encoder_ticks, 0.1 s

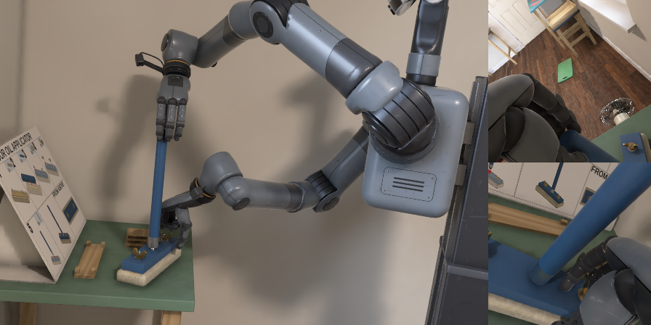R joints 31 12 -54 95 -5 -90 76, 554 20 66, 3 1 -100, 97 -25 3, 21, tips 17 20 123, 26 72 126, 6 44 75, -13 40 67. L joints 126 20 -120 68 134 -105 164, 579 58 325, 1 0 -100, 40 -92 0, 16, tips 17 -27 123, 25 -62 125, 6 -57 124, -13 -54 121. Torso joints 678. Base. Camera 93 1247 527, 23 -95 -19, -96 -26 11
2402,2190,1430,3127,1993,1020,2915,21,17,20,123,26,72,126,6,44,75,-13,40,67,3485,2278,682,2817,3574,854,3909,16,17,-27,123,25,-62,125,6,-57,124,-13,-54,121,678,0,0,2048

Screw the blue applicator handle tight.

2403,2185,1429,3104,2010,1024,2910,22,17,20,123,26,74,127,6,44,75,-13,40,67,3528,2353,692,2997,3431,977,3730,1,18,-40,120,24,-53,122,6,-55,123,-13,-54,121,677,0,0,2048
